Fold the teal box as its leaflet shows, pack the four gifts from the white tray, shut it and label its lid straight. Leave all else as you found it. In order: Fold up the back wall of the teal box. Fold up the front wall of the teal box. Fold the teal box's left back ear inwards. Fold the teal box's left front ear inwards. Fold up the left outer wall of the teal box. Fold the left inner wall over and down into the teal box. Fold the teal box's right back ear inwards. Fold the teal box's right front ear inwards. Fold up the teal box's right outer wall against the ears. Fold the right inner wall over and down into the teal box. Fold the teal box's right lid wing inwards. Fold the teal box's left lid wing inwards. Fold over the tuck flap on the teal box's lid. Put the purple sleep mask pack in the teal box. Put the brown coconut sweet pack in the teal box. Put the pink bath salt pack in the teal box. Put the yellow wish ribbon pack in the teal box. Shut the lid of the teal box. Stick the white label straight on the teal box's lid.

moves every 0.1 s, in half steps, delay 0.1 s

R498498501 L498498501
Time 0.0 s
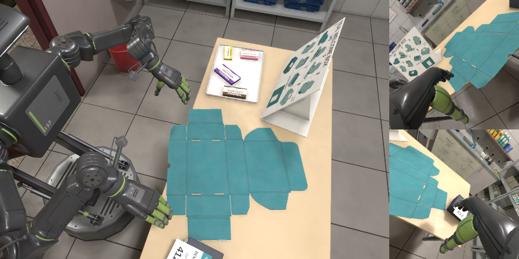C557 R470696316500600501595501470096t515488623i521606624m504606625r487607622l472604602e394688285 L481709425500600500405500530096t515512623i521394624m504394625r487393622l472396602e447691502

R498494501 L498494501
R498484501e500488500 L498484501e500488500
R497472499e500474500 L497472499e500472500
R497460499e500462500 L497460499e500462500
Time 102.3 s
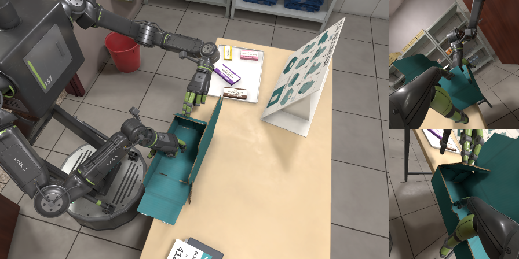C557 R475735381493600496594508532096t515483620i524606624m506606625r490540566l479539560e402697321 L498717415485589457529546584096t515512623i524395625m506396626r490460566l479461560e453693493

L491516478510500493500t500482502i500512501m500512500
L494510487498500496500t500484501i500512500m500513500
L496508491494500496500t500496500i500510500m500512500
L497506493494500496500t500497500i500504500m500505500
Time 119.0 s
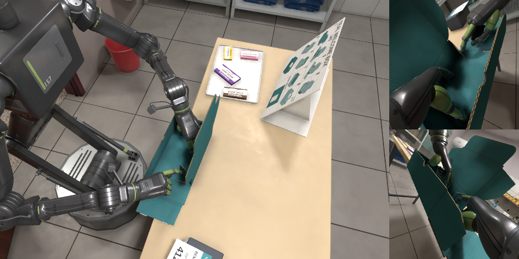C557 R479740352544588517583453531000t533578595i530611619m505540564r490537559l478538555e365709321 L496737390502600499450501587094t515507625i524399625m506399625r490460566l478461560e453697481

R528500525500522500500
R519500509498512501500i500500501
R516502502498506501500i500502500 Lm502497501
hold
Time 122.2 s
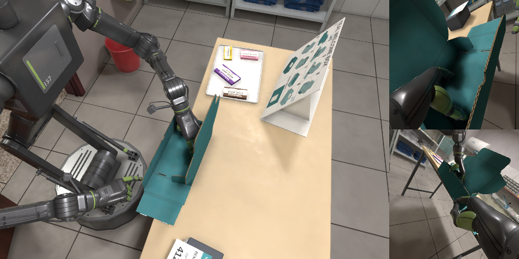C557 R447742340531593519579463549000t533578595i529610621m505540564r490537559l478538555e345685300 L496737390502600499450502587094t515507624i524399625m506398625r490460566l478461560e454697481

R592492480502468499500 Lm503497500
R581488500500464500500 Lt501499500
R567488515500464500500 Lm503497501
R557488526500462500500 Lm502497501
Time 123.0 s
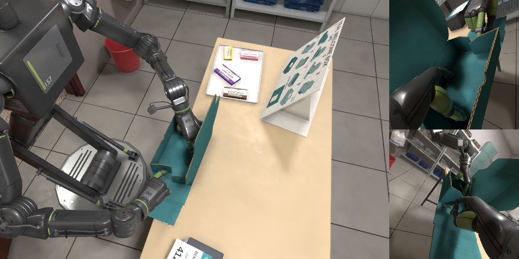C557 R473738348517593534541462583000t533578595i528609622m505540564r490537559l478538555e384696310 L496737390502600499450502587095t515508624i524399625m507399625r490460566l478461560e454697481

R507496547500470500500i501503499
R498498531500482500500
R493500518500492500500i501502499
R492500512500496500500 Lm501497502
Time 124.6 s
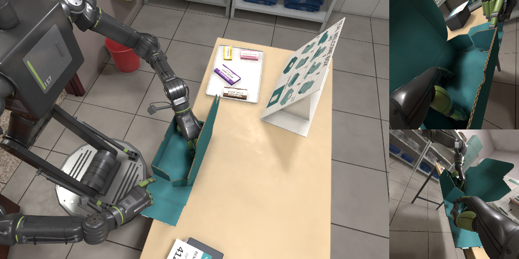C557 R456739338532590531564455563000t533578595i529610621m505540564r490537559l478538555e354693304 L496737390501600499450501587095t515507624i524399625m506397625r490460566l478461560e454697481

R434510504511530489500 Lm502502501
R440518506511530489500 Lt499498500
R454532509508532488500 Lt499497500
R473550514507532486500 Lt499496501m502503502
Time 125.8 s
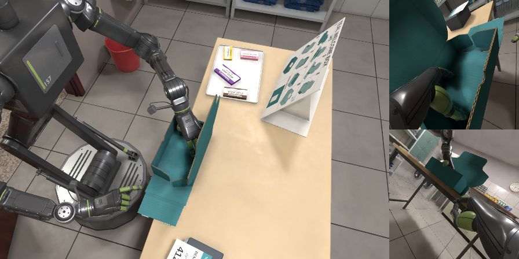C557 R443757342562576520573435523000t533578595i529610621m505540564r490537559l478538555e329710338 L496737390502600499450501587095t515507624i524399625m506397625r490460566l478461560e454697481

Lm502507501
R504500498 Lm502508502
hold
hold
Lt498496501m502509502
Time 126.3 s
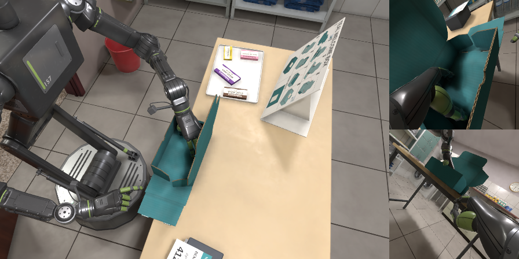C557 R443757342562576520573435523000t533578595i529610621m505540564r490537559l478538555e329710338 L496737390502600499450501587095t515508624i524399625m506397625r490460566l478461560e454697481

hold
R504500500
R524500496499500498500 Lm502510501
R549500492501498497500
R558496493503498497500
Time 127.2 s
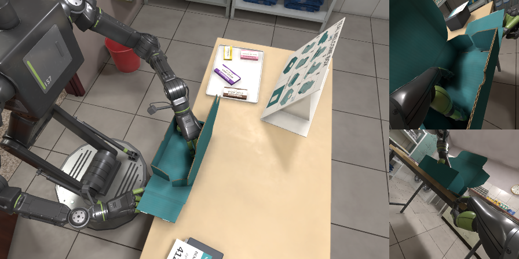C557 R456752340562574524569433527000t533578595i530607622m505540564r490537559l478538555e340712332 L496736390502600499450502587094t515508624i524399625m507399625r490460566l478461560e454697481

R518446497500470500500i499503499 Lm501509502
R525452498500466500500i499504499
R529458501500464500500i499504498 Lm501507502
R533462506501464502500i500506498
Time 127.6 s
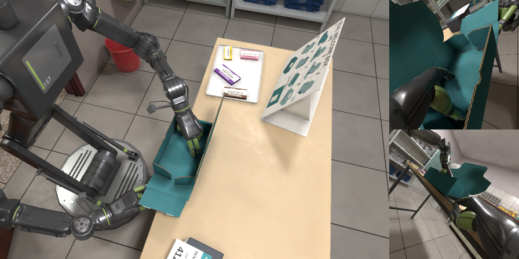C557 R459744339555574538560433543000t533578595i527602625m505540564r490537559l478538555e349707320 L496735389503600497450504587093t515507624i523399625m506400625r490460566l478461560e454697481

R538464508501466502500i501508497 Lm502506503
R541466511501466502500i501511496
R542468512501466502500i501514495 Li501502501m503507503
R540462511501466502500i500516494 Lt496497500
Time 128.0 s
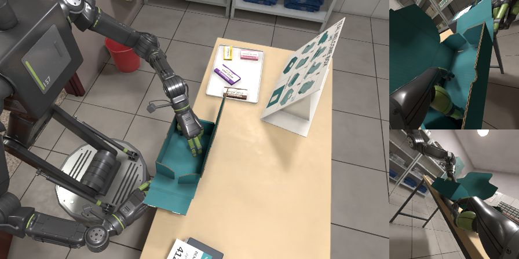C557 R464739341543574552547432557000t533578595i529597626m505540564r490537559l478538555e365705315 L497733389504600496449505586094t517505625i523396625m504398625r490460566l478461560e454696481

R536454508501468502500i499519493 Li502504501m505508503
R532440504501472502500i499521492 Li502505501
R530430500500476504500i499523492 Li503506502m506509503
R528424499499480503500i498524491e549464477 Li503508503m506511503
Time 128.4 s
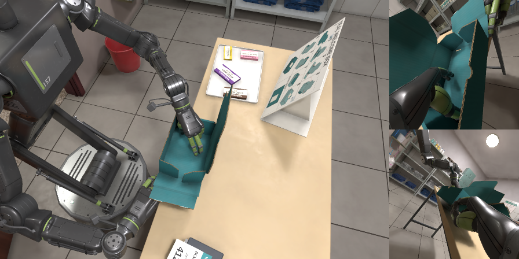C557 R469730341530575559533434567000t533578595i528594625m505540564r490537559l478538555e379700312 L498731389505600494449508585096t515506624i522393624m504396625r490460566l478461560e454696482

R496518502502508499500i499527491e481510506 L503504501500500500500t497496501i503511503m506512503
Ri499527490 Lt499496501i503513503m506514502
Ri501500500 Lt500498501
R499492503499500498500i502492504 Lt502503500i500501500m501500499
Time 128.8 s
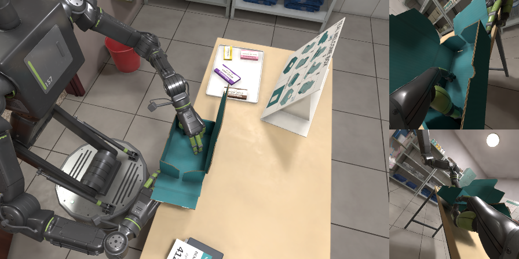C557 R469733341533574559535433565000t533578595i527620616m505540564r490537559l478538555e377701313 L499731389506600493448509585083t512503625i525403626m510407627r490460566l478461560e453697482

Rm500501500 Lt503504500i499500500m500498499
R496502502i501494503r500501500 Li499499500m498495499
R497510497 Lt502502500m497494499
R495518493 Li500499499m497495499
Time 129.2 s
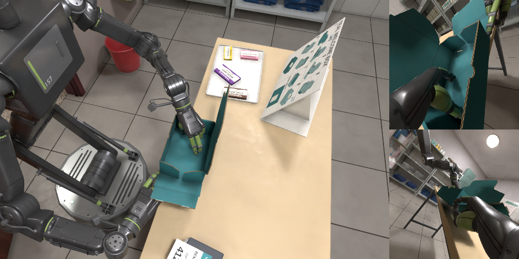C557 R468734340533574559535432565000t533578595i529611621m505541564r490538559l478538555e377702313 L499732389505600494449508585090t515506625i524402626m508403626r490460566l478461560e454696482

R494520492 L498498501
R494522492i500499500
R494520492r499500500 Lt499500500i500498500
R492518492
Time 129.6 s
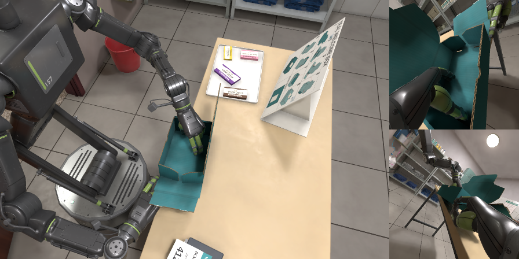C557 R467739338533574559535432565000t533578595i529612620m505541564r490538559l478538555e378702314 L498732389505600494449507585092t515507625i524401625m507400625r490460566l478461560e454696482

R491518493i499497501
R488514497i499496502
R485508500
R479502502i499496502r500499500
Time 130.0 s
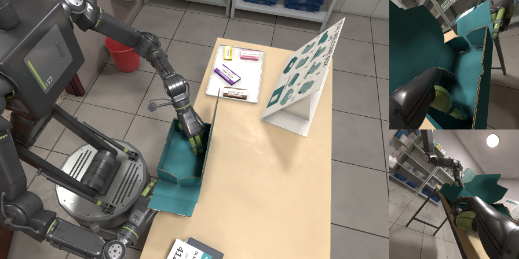C557 R465742337533574559535432565000t533578595i529610622m505541564r490538559l478538555e377703315 L498732389505600494449507586092t515507625i524400625m507400625r490460566l478461560e454696482

R478502505
R478502505i500501499
R479500507
R478500505
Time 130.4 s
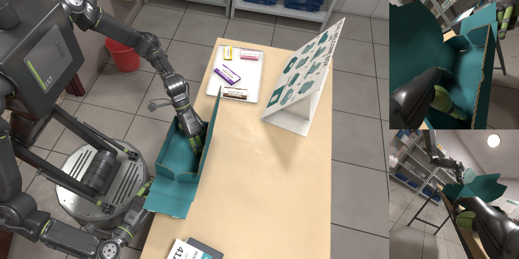C557 R460743338533574559535433565000t533578595i528609621m505541564r490537559l478538555e372704314 L498732389505600494449507586092t515507625i524400625m507400625r490460566l478461560e454696482

R476502506
R473502507
R469504509
R468506507
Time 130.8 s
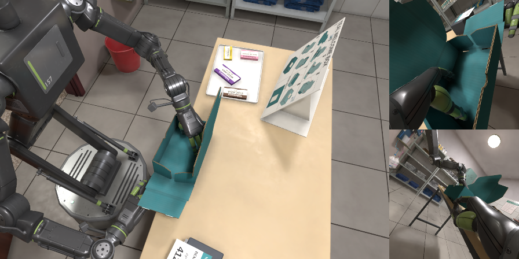C557 R455744339533574559535433565000t533578595i529609621m505541564r490537559l478538555e366704314 L498732389505600494449507586092t515507625i524400625m507400625r490460566l478461560e454696482

R468506507e473496494
R475504507
hold
R496498502
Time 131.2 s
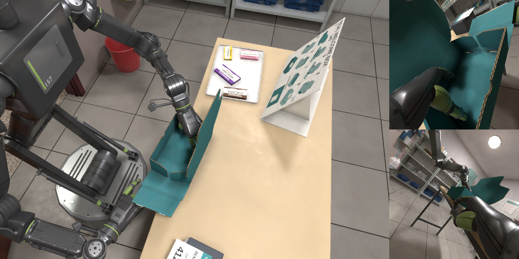C557 R450745339533574559535433565000t533578595i529610621m505541564r490537559l478538555e361704314 L498732389505600494449507586092t515507625i524400625m507400625r490460566l478461560e454696482

hold
hold
hold
hold
R497498503
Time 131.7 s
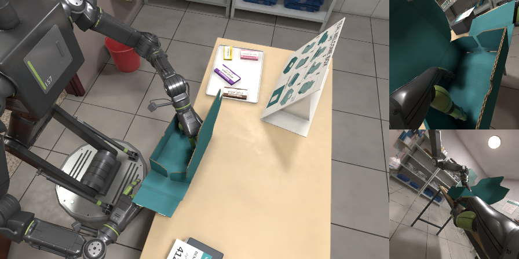C557 R450745339533574559535433565000t533578595i529610621m505541564r490537559l478538555e361703314 L498732389505600494449507586092t515507625i524400625m507400625r490460566l478461560e454696482

hold
R497496503
hold
hold
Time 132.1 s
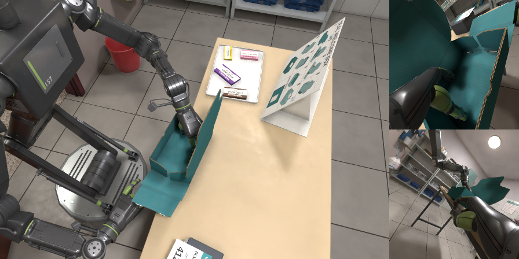C557 R449745340533574559535433565000t533578595i529610621m505541564r490537559l478538555e361703314 L498732389505600494449507586092t515507625i524400625m507400625r490460566l478461560e454696482

R504506500
R510514498
R513518499r500501500
R513516499
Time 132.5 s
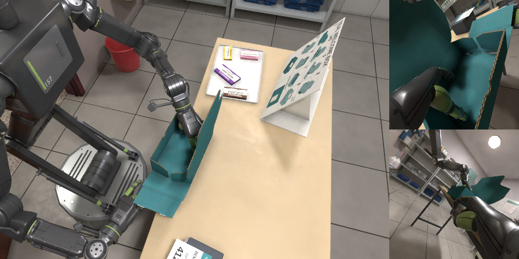C557 R451748339533574559535432565000t533578595i529610621m505541564r490537559l478538555e364704315 L498732389505600494449507586092t515507625i524400625m507400625r490460566l478461560e454696482

R513516499
R513518499
R508518499
R506518499
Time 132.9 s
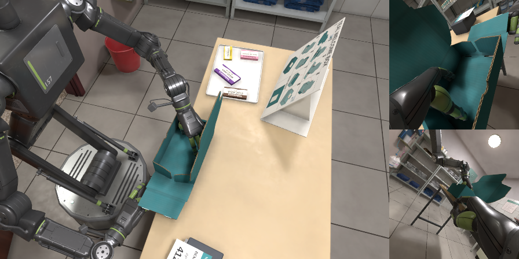C557 R454752338533574559535432565000t533578595i529610621m505541564r490538559l478538555e369706316 L498732389505600494449507586092t515507625i524400625m507400625r490460566l478461560e454696482

R503522501
R501524502
R498522501
R498520501
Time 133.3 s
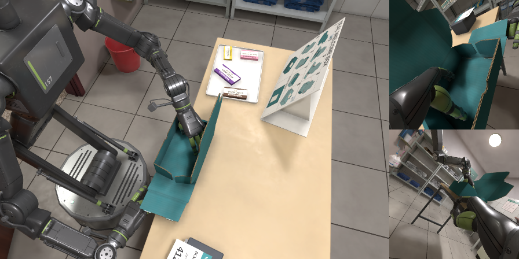C557 R454758338533574559535432565000t533578595i529610621m505541564r490538559l478538555e372707318 L498732389505600494449507586092t515507625i524400625m507400625r490460566l478461560e454696482

R498512501
hold
R499498503
hold
R493498503498502501500 Lt500501500i500499500m500499500
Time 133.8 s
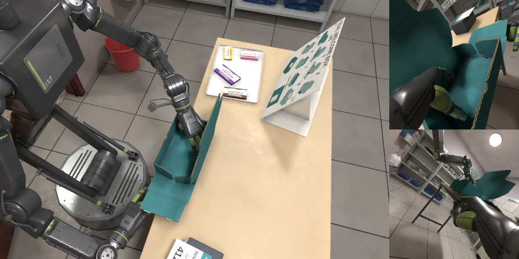C557 R454760338533574559535433565000t533578595i529610621m505541564r490538559l478538555e374707319 L498732389505600494449507586092t515507625i524400625m507400625r490460566l478461560e454696482

R465492510495510504500 L500500504503500503500
R434484518494518507500 L498502505504500505500
R426466516492522508500e370478480 L496502506503502503500
R439444511489522509500 L496504506506502504500
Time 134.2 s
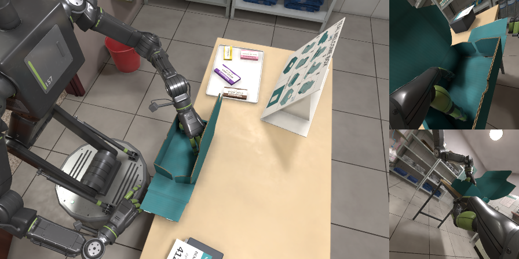C557 R443756340536578551545438564000t533578595i529610621m505541564r490538559l478538555e353705316 L498732389503600497449504586094t515508624i524398625m507399625r490460566l478461560e454696481

R463422505487518510500 L499504507507502506500
R486406497487514510500 L501506506506502504500
R511408491489512509500 L501508508504500505500
R537428484491508508500 L499506507504500505500
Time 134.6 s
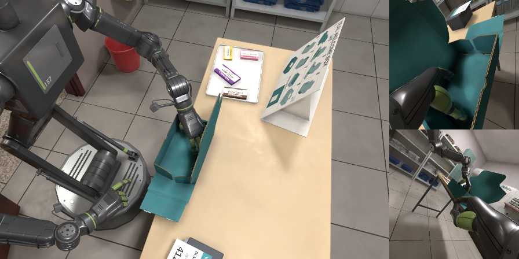C557 R440739339534586539558448563000t533578595i529610621m505541564r490538559l478538555e340692307 L498734391499600501450498586094t515508624i524399625m507399625r490460566l478461560e455695480

R562454478492504506500e553480466 L498508505
R584476473493502505500 L497510503
R595488473493502505500 L497512503
R597490474495500504500 L497512503
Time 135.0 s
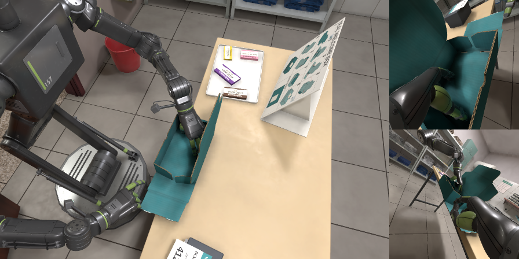C557 R457733333531589533561455565000t533578595i529610621m505541564r490538559l478538555e356691302 L498736391498600502450497587094t515508624i524399625m507400625r490460566l478461560e455695480

R599490473495500504500 L496518506503500501500
R600490470493502505500 L494524507m499498501
R577492478493502505500 L494526507
R535496491496500502500 L494524507504500505500
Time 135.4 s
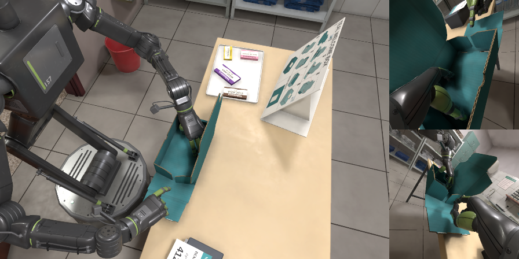C557 R477732327527591530563459566000t533578595i529610621m505541564r490538559l478538555e377693305 L498736391500600501450500587094t515508624i524399625m506400624r490460566l478461560e454696480

R506498499 Lm500497502
hold
Lt501500500m500496502
hold
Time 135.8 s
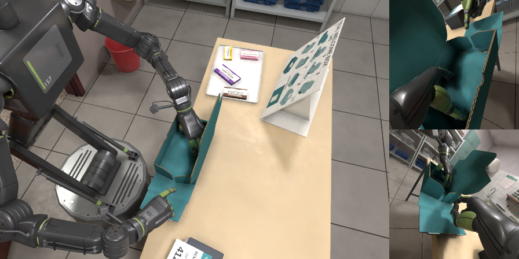C557 R477732326528591530563459566000t533578595i529610621m505541564r490538559l478538555e378693305 L498736391501600500450500587094t515508624i524399625m506400625r490460566l478461560e454696481

hold
R504500498 Lm500495502
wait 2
Lm500494501
hold
R503502503 Lt501500500
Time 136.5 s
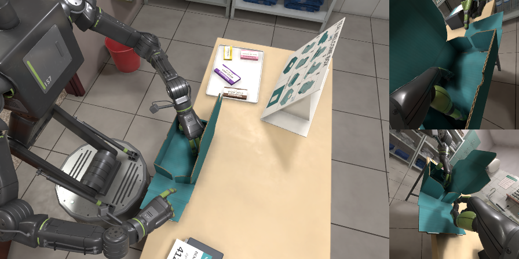C557 R478732326528591530563459566000t533578595i529610621m505541564r490538559l478538555e379693305 L498736391501600500450501587094t515508624i524399625m506400625r490460566l478461560e454696481

R515518515499500503500 Lm500494501
R527534532497500503500
R524536551500500500500e518516521 Lm501493501
R515528565504500494500
